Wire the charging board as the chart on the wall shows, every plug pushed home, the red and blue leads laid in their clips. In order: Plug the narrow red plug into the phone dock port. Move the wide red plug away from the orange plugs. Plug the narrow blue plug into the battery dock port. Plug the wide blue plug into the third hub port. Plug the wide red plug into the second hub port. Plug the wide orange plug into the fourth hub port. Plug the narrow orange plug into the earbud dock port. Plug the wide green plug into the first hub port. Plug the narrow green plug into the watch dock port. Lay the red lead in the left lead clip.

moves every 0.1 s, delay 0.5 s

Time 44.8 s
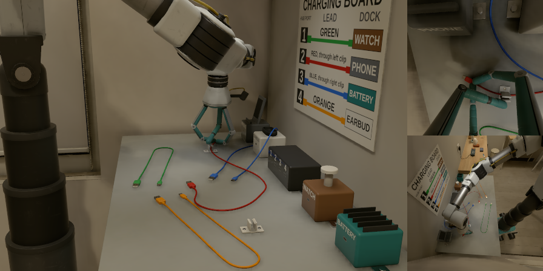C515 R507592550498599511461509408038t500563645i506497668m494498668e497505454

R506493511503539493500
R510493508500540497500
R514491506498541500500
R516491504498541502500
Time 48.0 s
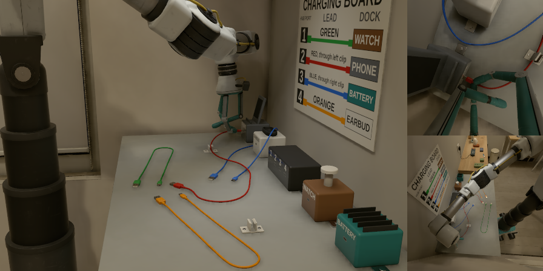C515 R523586561513599497401513492037t500563646i506499668m495499668e491501478

R510499500
hold
hold
hold
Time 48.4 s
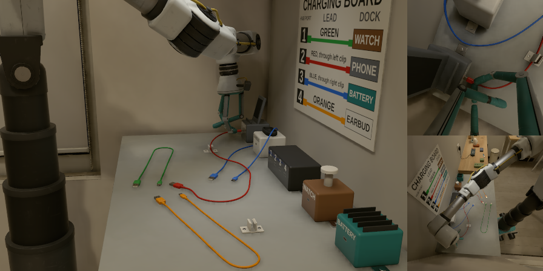C515 R524586561512599495401511491037t500563646i506501669m495501669e491500479

R506498500
R504498500
R502498500
R500499500
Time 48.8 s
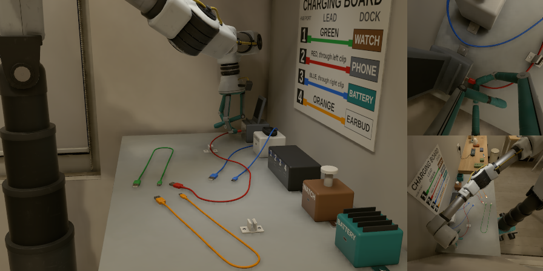C515 R524586561512599495401511491039t500563646i507504670m496505670e491500480

R500499499
R500499499
R500498499
hold
hold
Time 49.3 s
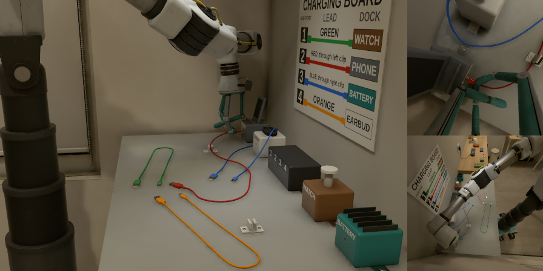C515 R524586561512599495401512491038t500563646i507503670m496504670e491500480

hold
R505498500498502502500
R506497500496504505500
R507497500
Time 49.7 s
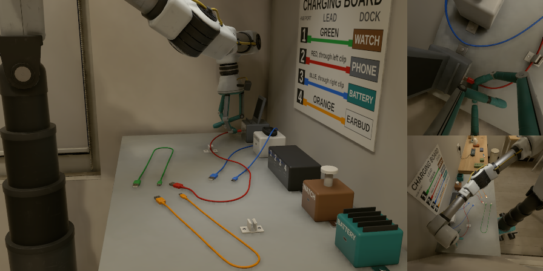C515 R524586561512599495401511491037t500563646i506501669m495502669e491500479

R508497501
R510498500
R511498501
hold
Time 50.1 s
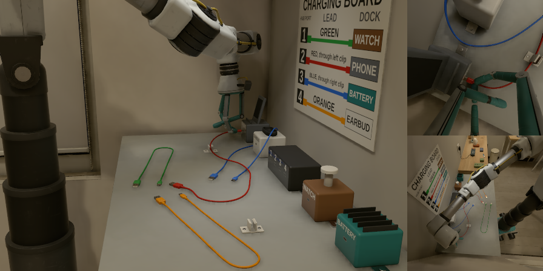C515 R524586561510599494401510492037t500563646i506501669m495502669e491500480

hold
hold
hold
R506499500
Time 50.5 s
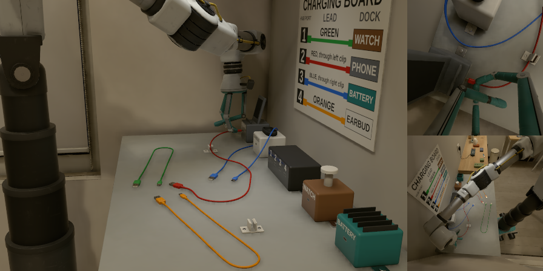C515 R524585561507599491400506494039t500563646i507504670m496505670e490497484

R504498500
R501498499
R501498500
R500499500
hold
R502498500
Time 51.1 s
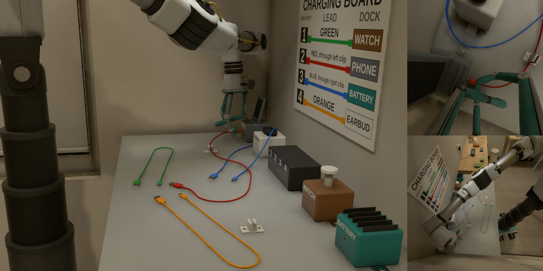C515 R525585561507599491400507494040t500563646i508505670m496507670e490497484

hold
R503498500
hold
hold
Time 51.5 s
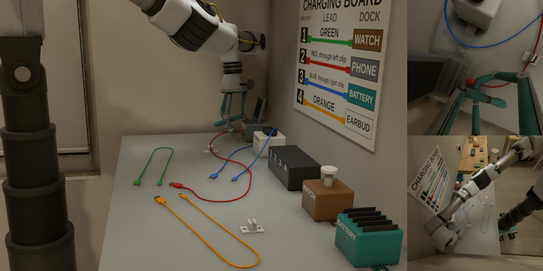C515 R524586561507599491400507494038t500563646i507503670m496504670e490497483

R504499501500506500500
R506500502500511499500
R507500502500511499500
R508499502
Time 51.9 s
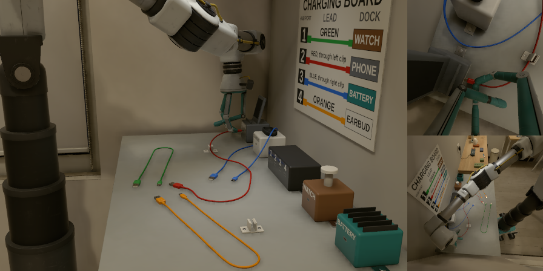C515 R524585561507599491400507494038t500563646i507502670m496503670e490498483

R510499501
R512498501
hold
hold
hold
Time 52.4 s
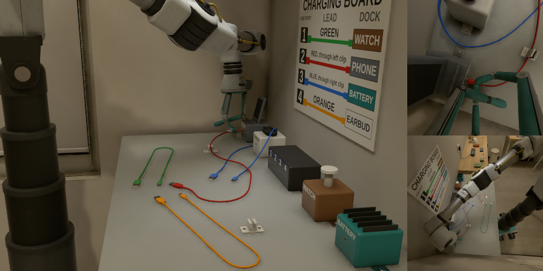C515 R524586561507599491400507503038t500563646i507503670m496504670e490497485

R508499500
R506499500
R504499500
R502498499
